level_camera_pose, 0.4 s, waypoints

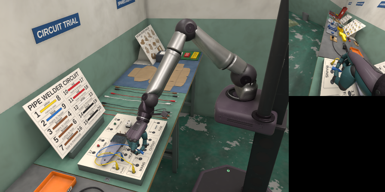R -67 712 742, 4 98 -21, -66 -13 -74, 0, tips 18 35 106, 19 55 109, 7 44 65, -10 42 58, -21 41 52. Base. Camera 1591, -3 50 87, 100 7 0
R483678435504598479434487426000t500500500i500500500m500500500r500500500l500500500 B500500500

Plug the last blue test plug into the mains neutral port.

R482669436471594483443469424000t501504498i501496498l501500501
